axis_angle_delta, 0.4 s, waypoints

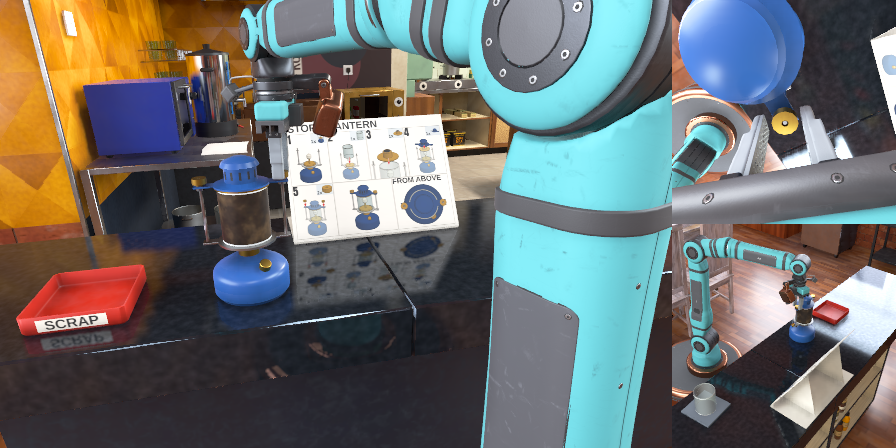R 626 -32 1034, 0 0 -100, 81 -59 0, 34. Camera -83 282 1224, 80 -48 -36, -53 -85 -3

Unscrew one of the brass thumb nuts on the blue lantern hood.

position: 0.1 -0.1 0.0; rotation: -0.01 0.02 -1.00 22.8
